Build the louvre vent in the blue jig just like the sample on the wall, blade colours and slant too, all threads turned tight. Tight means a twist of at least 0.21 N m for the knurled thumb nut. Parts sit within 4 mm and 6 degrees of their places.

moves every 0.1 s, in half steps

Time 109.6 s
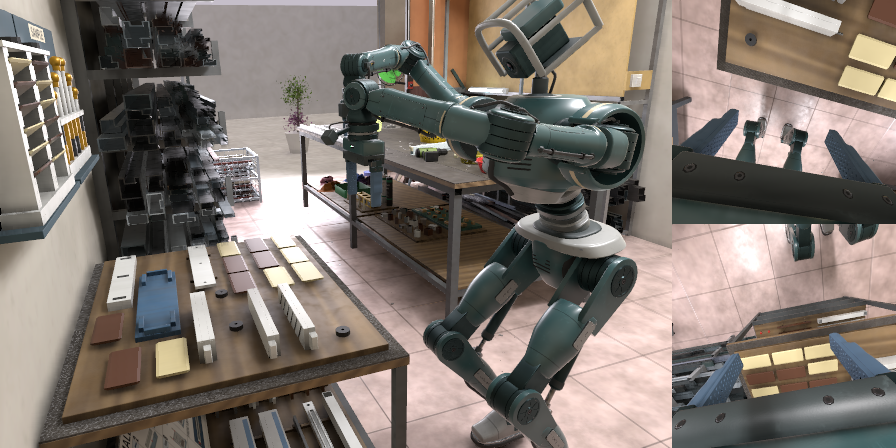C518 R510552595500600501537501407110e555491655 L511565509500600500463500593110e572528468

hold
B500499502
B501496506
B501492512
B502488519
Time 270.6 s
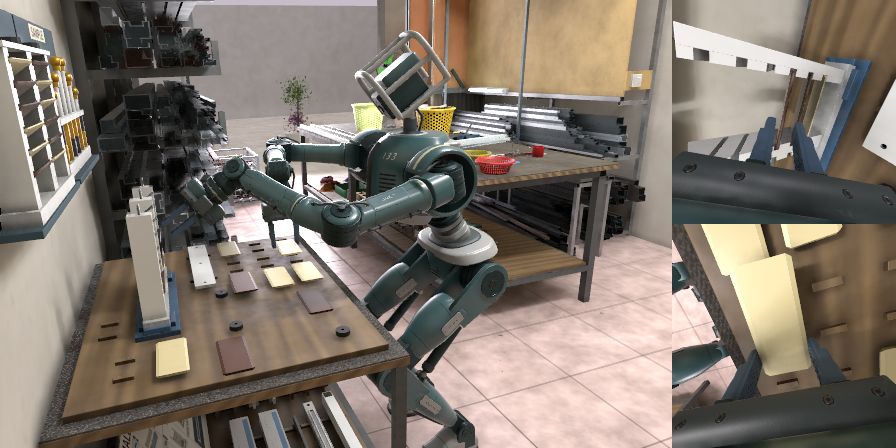C518 R455620587505600498404504472057e447562663 L395585534420555477553583514022e499581510

R413476416486534472500 L618504495485542508500
R413482404485536470500 L631528499483546511500e617536392
R418480397483538470500 L632536505483546511500e629528402
R439476388483540470500 L631542511483546509500e633518418
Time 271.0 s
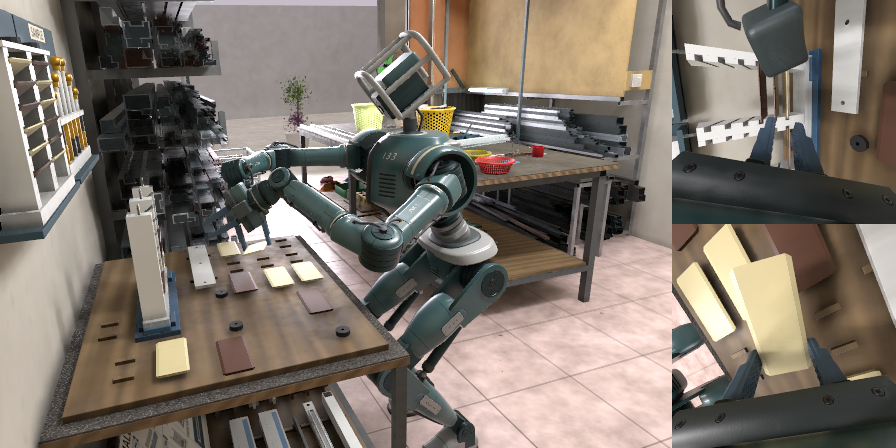C518 R438615568524596485403524496057e448565648 L421588534412548496548587488022e521587489

R462474382483542468500 L627548514485546508500e636510433
R494476402486534474500 L601542515487538508500e612502453
R516482433489524481500 L571536516491528505500
R519490467495514491500 L536522513494516503500
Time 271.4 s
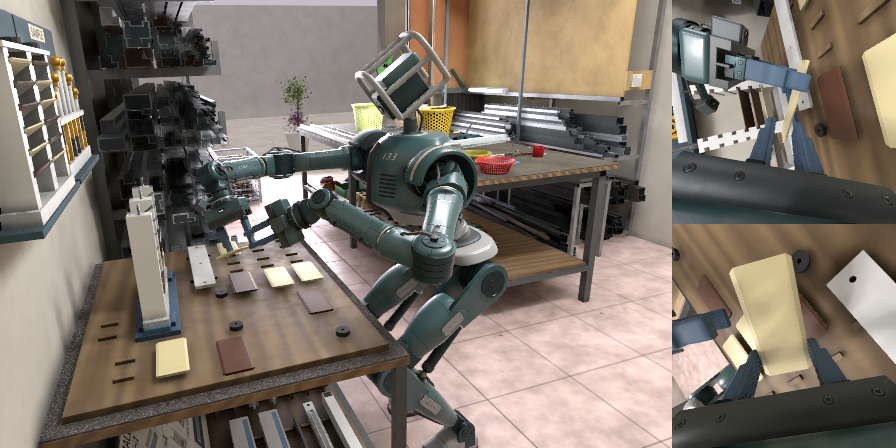C518 R435610549536588469411542515057e452567631 L442597537411543515537587469022e544589478

R510496488
L502502500500502500500
hold
hold
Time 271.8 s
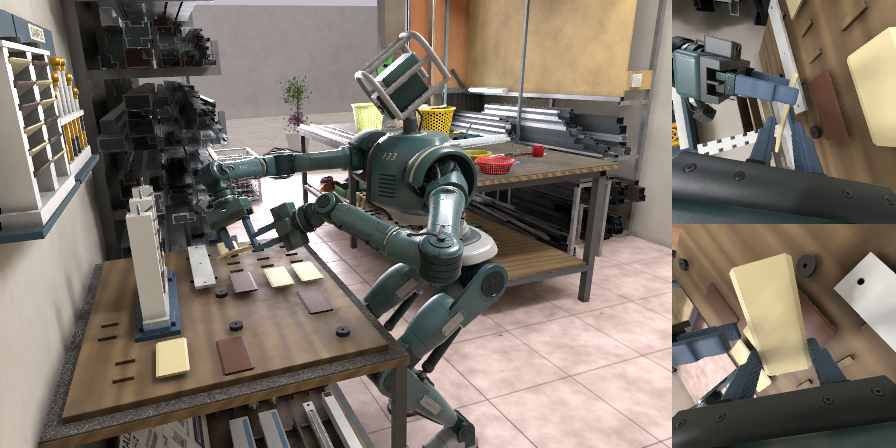C518 R436609547537587467412544517057e452567631 L443598537411543517536587467022e546589478

L482510503500498498500
L465520507
L455524509
L459522508500498500478
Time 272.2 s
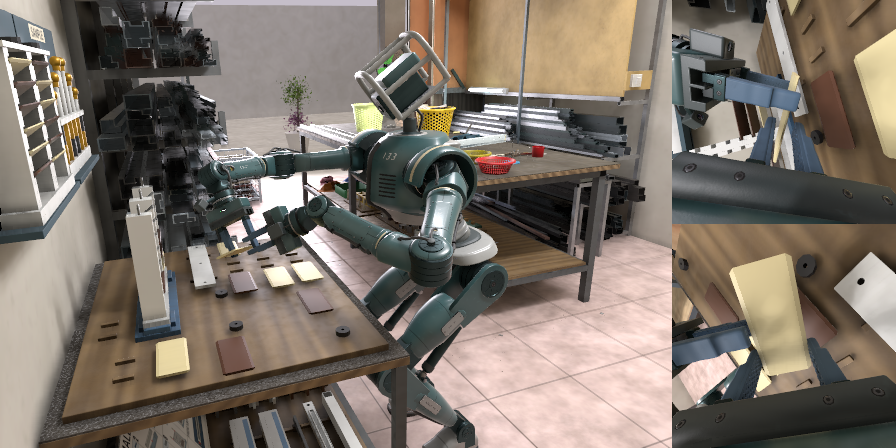C518 R436609547537587467412544517057e452567631 L438601538412544517537587467022e541591480

L475514506
hold
hold
hold
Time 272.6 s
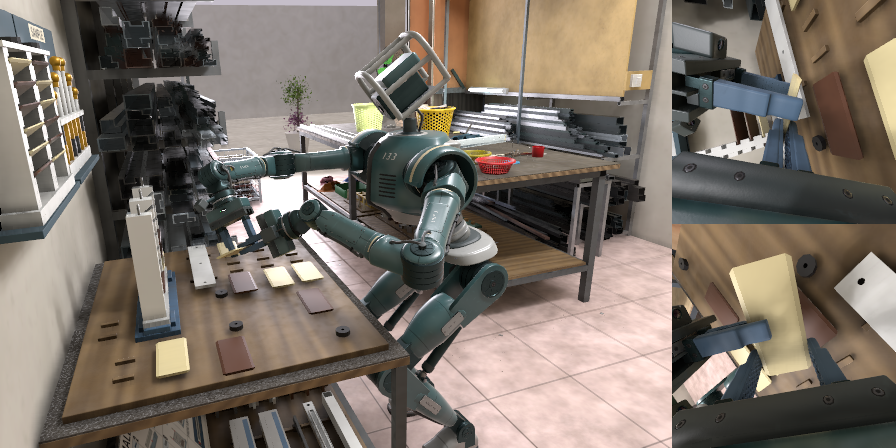C518 R436609547537587467412544517057e452567631 L434603539412544516537587467004e538593482

hold
R500500498500500500517
hold
R500500500
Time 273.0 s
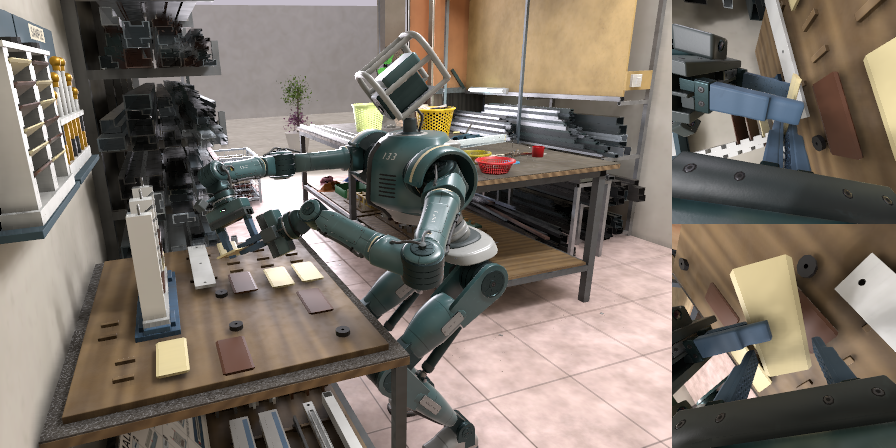C518 R436609547537587467412544517073e452567631 L434603539412544516537587467004e538593482

hold
hold
R498498500
R498496502
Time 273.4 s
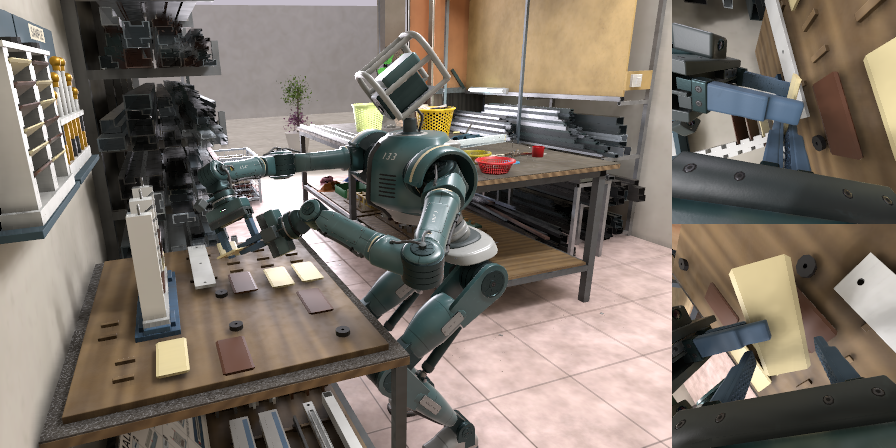C518 R436609547537587467412544517074e452567631 L434603539412544516537587467004e538593482

R493482507
R490470516500500502496 L499500496
R493462535503492508500 L493502481502494500500
R508466553506482515500 L484504462506484497500
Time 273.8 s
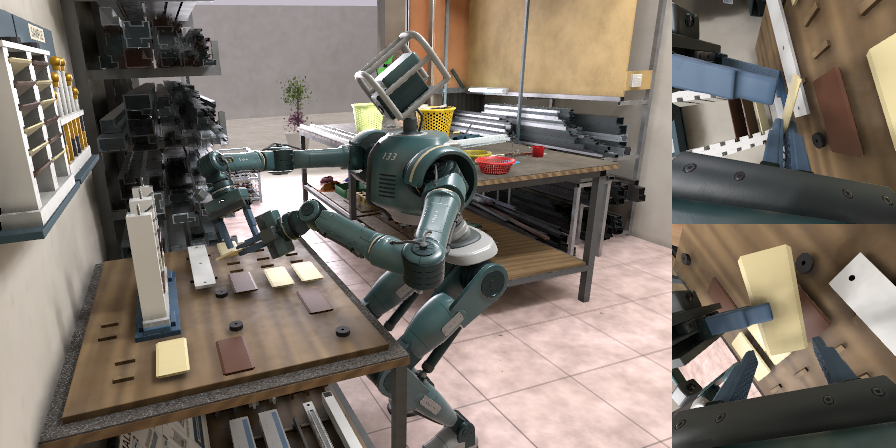C518 R435603552535589470410540515070e451564634 L433603537411544514538587469004e539593482

R543488560511472523500 L470504432511472494500e494494501
R579512557514464528500 L456498409515462492500
R603528543517460532500e494478539 L442486395517454489500
R610532530517458534500e501472508 L433474401519450489500
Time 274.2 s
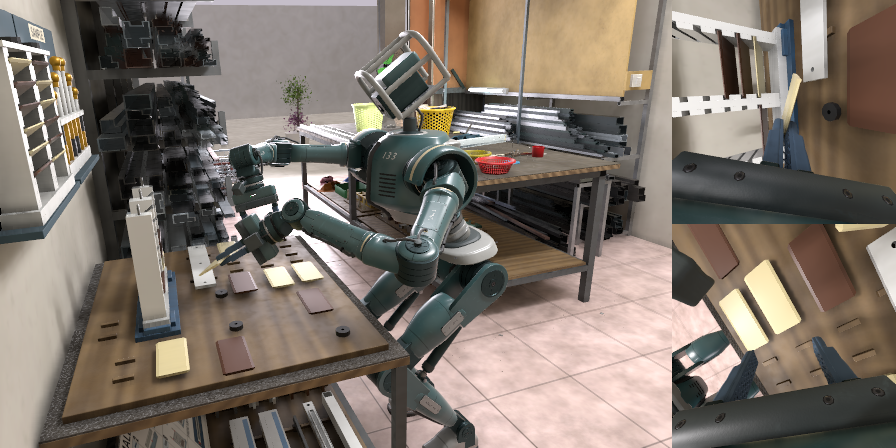C518 R451605563521597486402520493070e448560645 L424602518413549494550586491004e535592483

R609534512517458534500 L429456414517450491500
R603534499517460532500 L429446430517452491500
R579526486514468524500 L443448454513462492500
R550518481509478517500 L462462475509474495500
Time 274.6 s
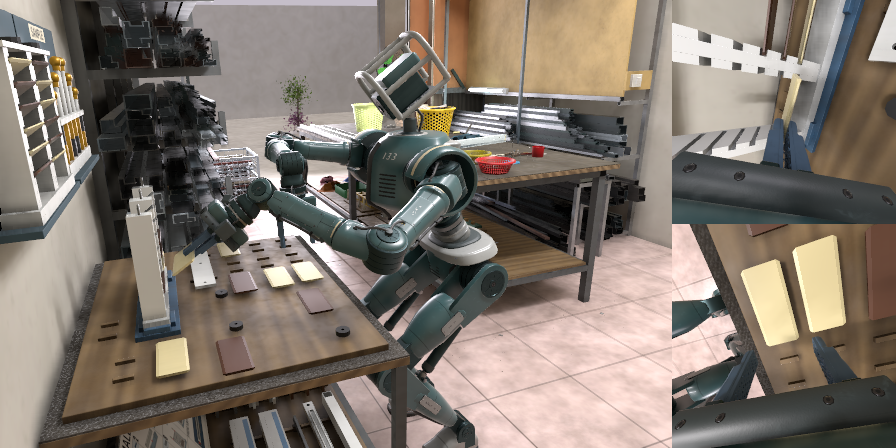C518 R470611562502600499405501469070e451555637 L411592505421556475554583517004e520588490

R522510487505488507500 L480480491504486497500
R507502495
R500500500500500500500
hold
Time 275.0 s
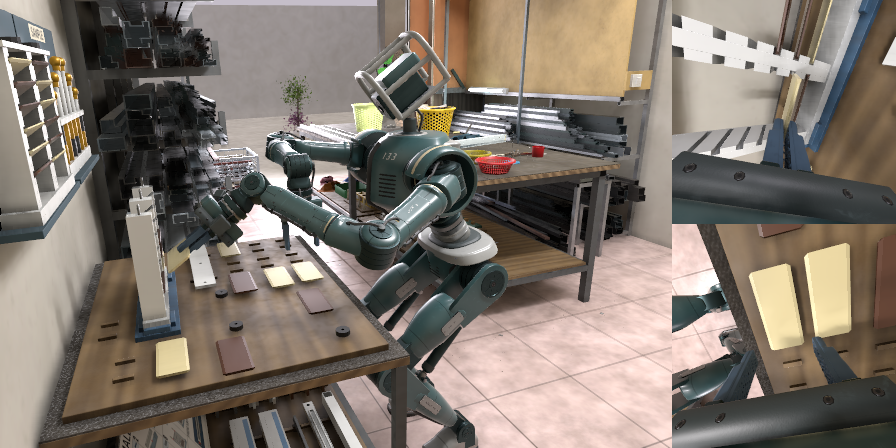C518 R472612561499600501406500466070e452554633 L409590504422557472553582520004e516586492

hold
R500518498 L493502497
R500538498 L485506494
R502558498 L479512493
